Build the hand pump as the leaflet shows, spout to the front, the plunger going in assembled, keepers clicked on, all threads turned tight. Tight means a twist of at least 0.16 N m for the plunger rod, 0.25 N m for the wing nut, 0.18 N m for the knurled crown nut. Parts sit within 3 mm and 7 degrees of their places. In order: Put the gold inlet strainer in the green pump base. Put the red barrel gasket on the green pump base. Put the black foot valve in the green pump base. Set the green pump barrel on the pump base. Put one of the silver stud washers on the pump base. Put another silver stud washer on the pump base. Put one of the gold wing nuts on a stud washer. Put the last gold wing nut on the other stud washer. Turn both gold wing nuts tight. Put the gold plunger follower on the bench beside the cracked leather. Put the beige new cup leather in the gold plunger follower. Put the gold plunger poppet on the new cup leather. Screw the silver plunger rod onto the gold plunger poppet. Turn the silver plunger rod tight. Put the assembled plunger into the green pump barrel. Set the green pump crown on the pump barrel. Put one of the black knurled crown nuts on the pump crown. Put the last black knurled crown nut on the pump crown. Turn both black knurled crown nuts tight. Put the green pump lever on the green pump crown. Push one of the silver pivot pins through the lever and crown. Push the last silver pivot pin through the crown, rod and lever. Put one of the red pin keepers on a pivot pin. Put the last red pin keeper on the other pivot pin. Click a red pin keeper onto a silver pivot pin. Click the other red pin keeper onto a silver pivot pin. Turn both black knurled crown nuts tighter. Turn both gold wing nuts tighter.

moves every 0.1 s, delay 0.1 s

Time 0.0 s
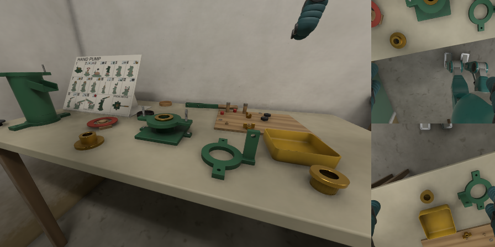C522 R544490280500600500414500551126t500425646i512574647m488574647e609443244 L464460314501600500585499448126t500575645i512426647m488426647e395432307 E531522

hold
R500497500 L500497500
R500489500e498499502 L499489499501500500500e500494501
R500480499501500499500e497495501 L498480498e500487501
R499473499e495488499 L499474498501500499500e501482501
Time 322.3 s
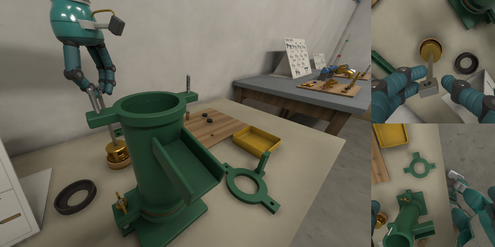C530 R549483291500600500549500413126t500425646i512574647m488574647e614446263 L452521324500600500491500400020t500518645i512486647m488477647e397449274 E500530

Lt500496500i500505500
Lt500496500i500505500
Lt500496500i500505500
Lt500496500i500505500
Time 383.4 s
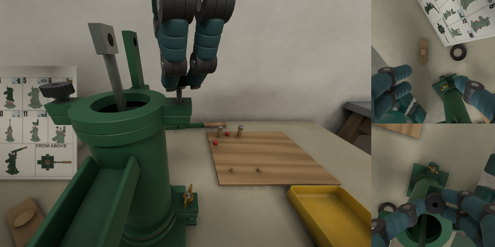C530 R498506285503600498534497406016t500484645i512518646m488516646e570445286 L416484299500600500557500582052t500535645i512467646m488465646e374430237 E500530

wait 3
R500501500
R500504500
R500506500
R500506500
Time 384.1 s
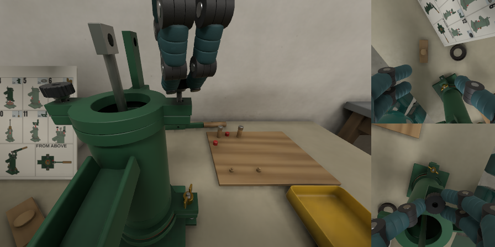C530 R498507285503600498534497406016t500484645i512518646m488516646e570445286 L416484299500600500557500582052t500535645i512467646m488465646e374430237 E500530

R500504500
hold
hold
Rt500510496m500493498 L502500500i500501500
Rt500505498i500495498m500497499 L509502497500498500500t500495500i500505500m500504500
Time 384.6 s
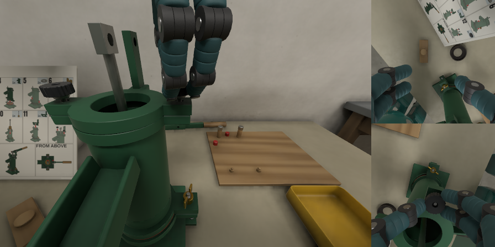C530 R498509285503600498534497406016t500484645i512518646m488516646e570446286 L416484299500600500557500582052t500535645i512467646m488465646e374430237 E500530

Rt500499500i500501500m500501500 L520504493500495500500
Rt500498500i500502500m500502500 L532507490500493500500m500505500
Rt500497500i500502500m500503500 L543509487500491500500t500497500m500502500
Rt500496500i500503500m500503500 L549511484500489500500t500491498i500507499m500507499
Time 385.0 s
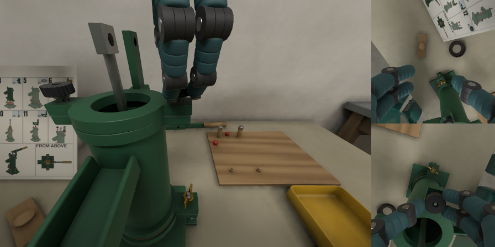C530 R498509285503600498534497406020t500482645i512520646m488518646e570446286 L427486296500600500550500587044t500531645i512471647m488469646e377428241 E500530

R500499500500500501500t500491500i500509500m500509500 L553512483500488499500t500497500i500502500m500501500e521485520
R500493500500503501500t500490500i500509500m500510500 L553513483500488499500t500501500i500499500
R500488500501506502500i500506500 L552514484500489500500
R499486500502507502500 L548517488500492499500
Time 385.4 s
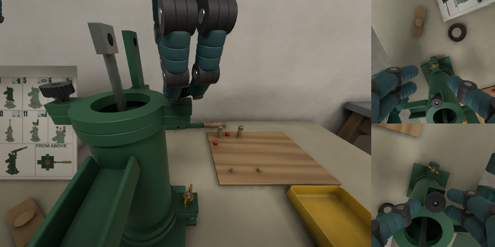C530 R498507285502600498533497405033t500475645i512526646m488524646e571445286 L448491289500600500536500593037t500527645i512474646m488472646e385423248 E500530

R499487499501506502500 L542518493500495499500
R499492499 L530516497e525495519
R500498500 L519512499
L509506500
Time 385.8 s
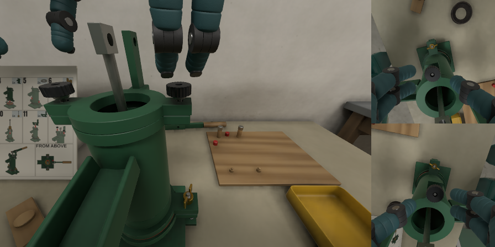C530 R497502285499600499525499403041t500471645i512528646m488529646e572442285 L467499286500600500528500596041t500529645i512471646m488471646e400419260 E500530

hold
hold
hold
hold
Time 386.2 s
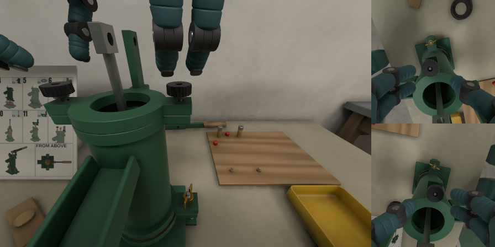C530 R497502285499600499525499403041t500471645i512528646m488529646e572442285 L468500286500600500528500596041t500529645i512471646m488471646e400419261 E500530

hold
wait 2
R501506501t500504500i500496500m500495500 L498507499t500496500i500505500m500504500
R501512501 L497514499
R501514501i500496500 L498516500
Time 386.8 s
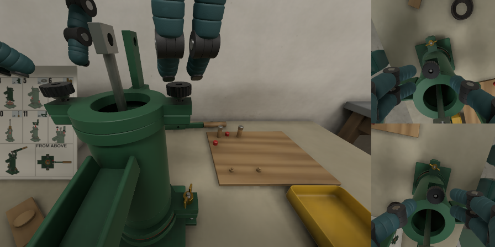C530 R498504285499600499525499403038t500472645i512527646m488527646e572443285 L468502285500600500528500596038t500528645i512473646m488472646e400420261 E500530

R500511501i500499500m500499500 L500513500t500496500i500504500m500504500
R500508502t500504499i500497499m500497499 L501508501t500499500i500501500m500501500
R498505502t500502500i500497500m500498500 L499505503t500494499i500505499m500504499
R490503501t500503500m500497500 L491503506t500499500i500501500m500501500
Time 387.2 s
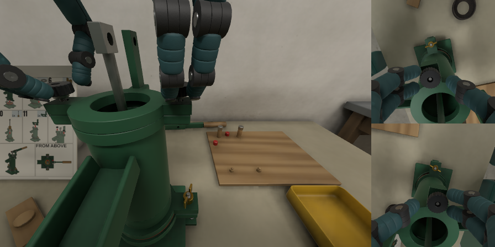C530 R498509286499600499525499403031t500476645i512524646m488523646e572446286 L467507286500600500528500596031t500524645i512477646m488476646e400422263 E500530

R483501498t500508498i500493499m500493499 L484501506t500494498i500505499m500505499
R488500491t500514495i500487496m500489497 L486500498t500489497i500509498m500509498
R499500486t500512496m500491497 L492500489t500488496i500510497m500512497
R512500489t500494502i500500501m500504501 L505500484t500505502i500497501m500499501
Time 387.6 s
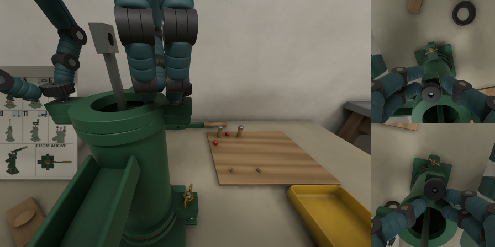C530 R494509282499600499525499403010t500488641i512516644m488514644e568446287 L462508285500600500528500596013t500514642i512485644m488483644e396424260 E500530

R521500495i500506503 L516500485i500493502m500495502
R526501504t500489504 L525500489t500509503e520493510
R527502510t500496502i500504501 L530500495t500501501e524493513
R516501514 L522500504t500495499
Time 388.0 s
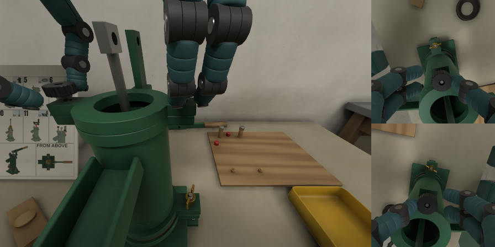C530 R501509283499600499525500403030t500473646i512521647m488521646e575446285 L469508282500600500527499596033t500529647i512479646m488479646e400422262 E500530

R500499516t500502500 L509500514t500496499
R485499513t500503499 L493500518
R477500506 L483500516
R476500498 L478501510
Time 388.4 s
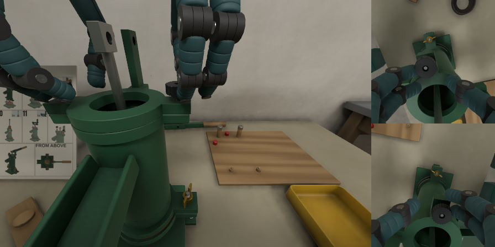C530 R500509288499600499525499403033t500476646i512522647m488529647e575447286 L470507287500600500527500596032t500524646i512471648m488478646e404422266 E500530

R479501491501501500500m500490499 L477501502i500509498
R487501486i500494499 L481501494i500507499
R499501484i500492498m500499500 L489501487i500502500m500506499
R512500488i500496499 L504500483
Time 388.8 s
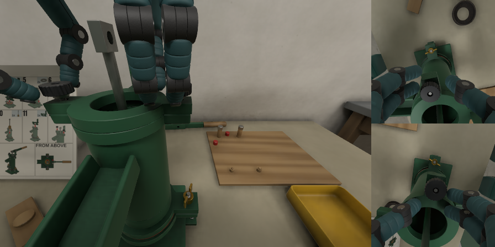C530 R493509283500600499525499403028t500477645i512523647m488520647e568446287 L462508286501600500527500596029t500524645i512479646m488477647e397424261 E500530

R521500494i500499500 L516499484i500499500m500501500
R523500504 L523500492t500499500i500499500e519492509
R522501510i500501500 L525501497499500500500t500493499
R512500514t500506499 L518500506t500492498
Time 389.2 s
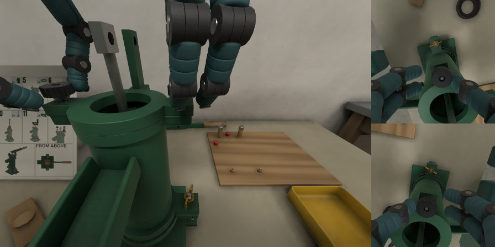C530 R501509283499600500525500403031t500474646i512522647m488522647e575446285 L469508281500600500527499596032t500528646i512479647m488479647e400422262 E500530

R499501516 L507501514t500496499
R486501513t500501500 L494501517t500499500
R478500506 L484501516t500501500
R476500498t500499500m500493499 L477500510
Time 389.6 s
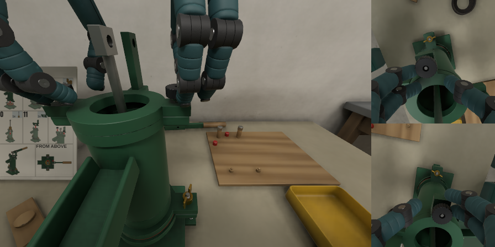C530 R500510288500600499525499403031t500478645i512522646m488530648e575447286 L470508287500600500527500596030t500522645i512472648m488479647e403423265 E500530

R479500491m500490498 L476501502t500501500i500509498
R486500486i500494499 L481501494i500507498
R498501484i500493499m500499500 L490501487i500502500m500505499
R513500488 L504500483
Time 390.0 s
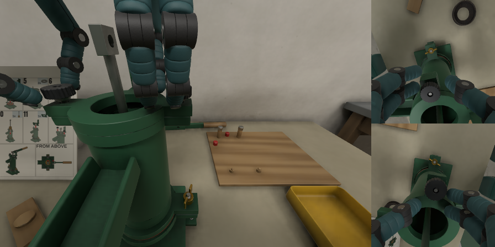C530 R493510283500600499525500403028t500477646i512523647m488521646e568447287 L462508286501600500527500596028t500523645i512479646m488477647e396424261 E500530

R522499494i500499500 L516499484i500499501e513492504
R523500504e522498496 L523499492e520492509
R522501510t500505499i500501500 L524501497t500493499e522496513
R511499514t500506499 L518500506t500492499
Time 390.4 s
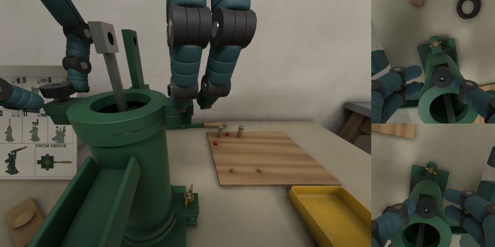C530 R501509283499600500525500403030t500474646i512521646m488521647e575446285 L469508281500600500527500596032t500528646i512478647m488478647e400422262 E500530

R498500516 L508499514
R486501513t500501500 L494500517t500499500
R478500506 L484501516t500501500
R476500498t500499500m500493498 L477501510i500504499
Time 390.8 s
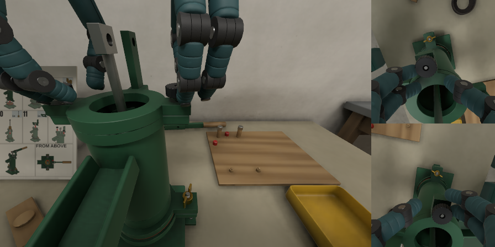C530 R500510288500600499525499403031t500478646i512522646m488530648e575447286 L470508287500600500527500596030t500522646i512472648m488478647e403422266 E500530

R479500491m500490498 L476501502i500509498
R487500486i500494499m500494498 L480501494i500507498m500503499
R498501484i500492499m500499500 L490501487i500502500m500505499
R512500488i500496499 L504500483
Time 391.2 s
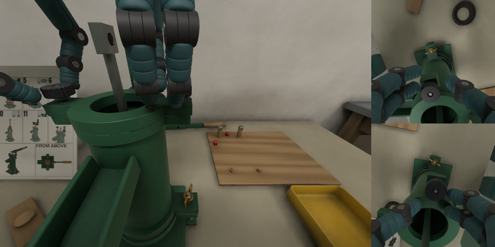C530 R493509283500600499525499403028t500477646i512523647m488521646e568446287 L462508286501600500527500596028t500523646i512479646m488477647e396424261 E500530

R521500494i500499500 L516499485i500499500m500501500e513492504
R523500504 L523500492
R522501510t500505499 L525501497t500494499
R512500514t500506499i500501500 L518500506t500492498
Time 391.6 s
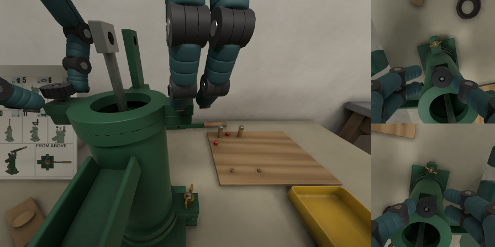C530 R501509283499600500525500403030t500474646i512521646m488521647e575446285 L469508281500600500527500596032t500528646i512478646m488478647e400421262 E500530

R499499516t500503499 L507499514t500496499
R486500513t500501500 L494501517t500499500
R478501506t500499500 L484501515
R476501498t500499500 L477501510t500501500
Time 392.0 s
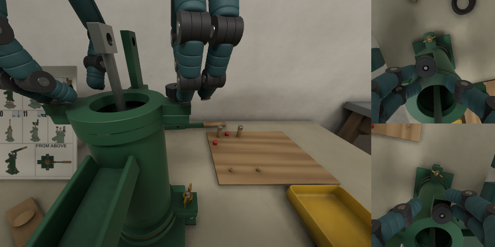C530 R499509288499600499525499403031t500478645i512522646m488530648e575447286 L470508287500600500527500596030t500522645i512472647m488478647e403423266 E500530

R479500491m500490498 L476501503i500509499
R486500486i500494499 L481501494i500507499
R498501484i500493499m500498500 L490501487i500502500m500505499e490497490
R512500488m500501500 L504500483e501493496
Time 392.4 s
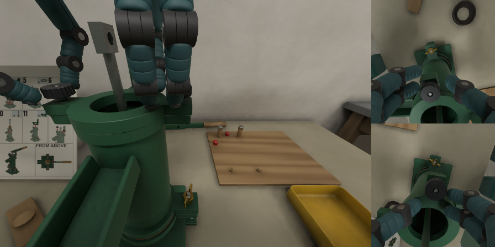C530 R493509283500600499525500403028t500477645i512523647m488521646e568447287 L462508286501600500527500596028t500523645i512479646m488477647e396424261 E500530

R522500494i500499500 L516499484i500499500m500501500
R523501504 L522500491
R522501510i500501500 L524501497t500493499i500499500
R512500513t500506499 L518501506t500491499
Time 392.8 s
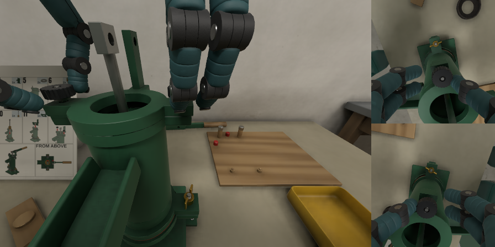C530 R502510284499600500524500403029t500475646i512521646m488522646e577447285 L470508281500600500527500596030t500526646i512478646m488478647e402422263 E500530

R499499516t500502500 L508500514t500496499
R486500513 L494501517t500499500
R478501506 L484501516t500501500
R475500498m500493499 L477500510
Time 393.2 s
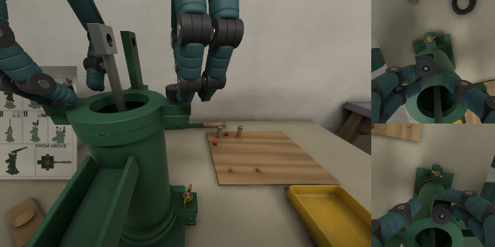C530 R500510288499600499525499403031t500477646i512522646m488529648e575448286 L470508287500600500527500596030t500522645i512472648m488478647e403423266 E500530

R479500491m500490498 L476501503i500509499
R487500486i500494499m500494499 L481501494
R498501484i500492499m500499500 L490501487i500502500m500506499e492496490
R512500488i500496499 L504500483m500503499
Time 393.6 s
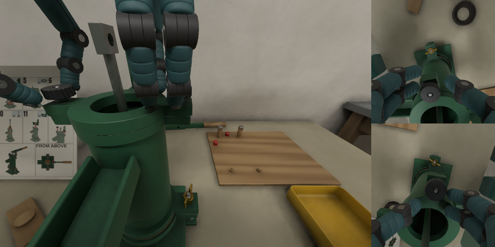C530 R494510282500600500525500403027t500477646i512523647m488521646e568447287 L462509285501600500527500596027t500523645i512479647m488478647e396424260 E500530

R522500494i500499500 L516499484i500499500m500501500
R523501504 L523500492
R522501510 L525501497m500499500
R512500513t500506499i500501500 L518500505t500492498
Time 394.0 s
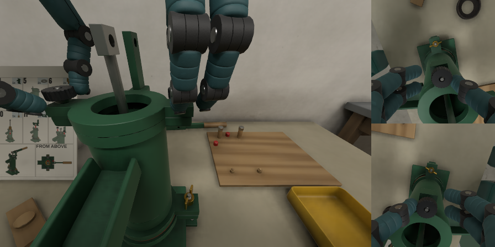C530 R501510283499600500525500403030t500474646i512521646m488521647e575447285 L469509281500600500527500596032t500528646i512478647m488478647e400422262 E500530

R499499516t500502499 L508499514t500496499
R486500513 L494501518t500499500
R479501506 L485501515
R484500497m500493499e485495503 L484501504
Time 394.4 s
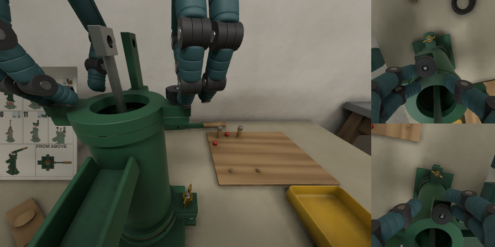C530 R500510288500600499525499403031t500477645i512522646m488529648e575448286 L471509287500600500527500596030t500522645i512471648m488478647e403423266 E500530

R494501490m500490498 L488501494t500501500i500509498e490498492
R498501492m500492498 L494500493i500508498
R499499496i500498500m500498500 Li500503499
Rm500501500 Li500500501
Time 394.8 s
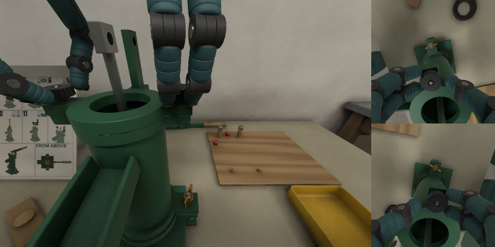C530 R497510285499600500525500403027t500477645i512523647m488520646e571446286 L467508285501600500527499596028t500523645i512479646m488478647e399423263 E500530

Li500499501
R500500501
R501500505 L502500504
R499500508 L503500507
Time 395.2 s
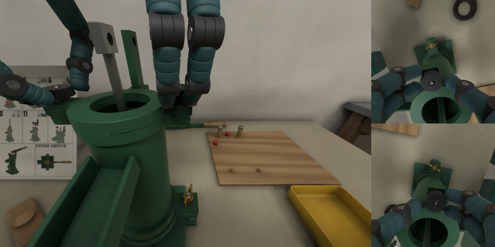C530 R497510286499600499525500403028t500477645i512523647m488522646e572446286 L467508286500600500527500596028t500523645i512478647m488478647e400423263 E500530

R491500503 L494501507
R484501496 L484501504i500501499
R488501490i500494498 L483501496
R498500486i500493498 L491501488m500505499
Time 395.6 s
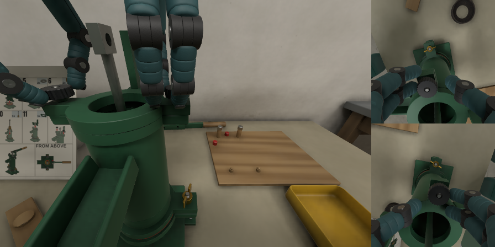C530 R493510285499600499525499403029t500477645i512526647m488522646e568446287 L463508287500600500527500596030t500523645i512478647m488475647e397424262 E500530

R512499488i500497499 L505500484
R522500494i500500501 L516499485m500501500
R523501504 L523500491t500499500
R522501510 L525500497t500494499e524493512
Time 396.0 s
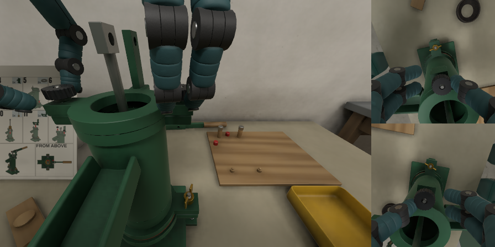C530 R499510282499600500525500403032t500472646i512521646m488522646e572446286 L466508282500600501527499596034t500530647i512478646m488478647e397423261 E500530

R512500513t500506499 L518500506t500492498e518497510
R499499516t500502500 L508500514t500496499
R486501513 L493501517t500499500
R478501506m500499500 L483500516
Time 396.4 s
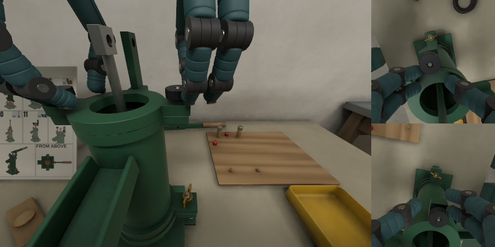C530 R502510288500600499525499403029t500478645i512522647m488526647e576447285 L472509285500600500527500596027t500522645i512477646m488478647e404422266 E500530

R476500498m500493499 L477500510
R479500491i500500499m500490498 L477501502i500509499
R482500484i500497499m500490498 L481501494i500507499
R486499480m500491498 L487501486i500502500m500506499
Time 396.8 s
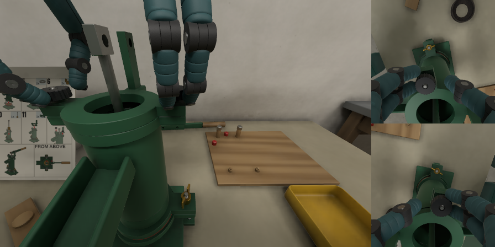C530 R496510286502600500525499403028t500477645i512521646m488524647e568447286 L463509287500600500527500596030t500523645i512478647m488474648e397424262 E500530

R495498482m500495499 L499500482m500505499
R514500492i500501500m500501500 L512500484i500499500m500502499
R524500504i500501500m500503501 L524500491e519493510
R525501511 L528501497m500499500e523493512
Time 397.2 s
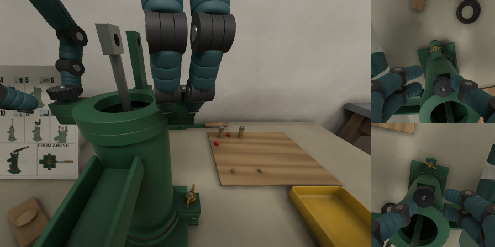C530 R500510282499600500525500403030t500473646i512521646m488520646e575446285 L468508282501600501527499596034t500530647i512479647m488479646e400422262 E500530

R514500514t500505499m500502501 L519500505t500491498
R499498516 L510499512t500494498
R488501512t500501500m500501500 L499500516t500498499
R480501507 L487501516t500501500
